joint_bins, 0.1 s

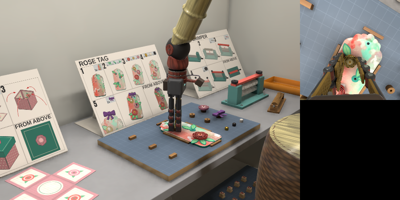R joints 2 24 35 92 1 29 -35, 578 -13 54, 0 1 -100, 54 -84 -1, 32. Torso joints 259. Camera -247 859 582, 70 -63 -34, -67 -74 -1

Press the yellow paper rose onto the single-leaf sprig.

128 128 128 128 127 129 129 82 128
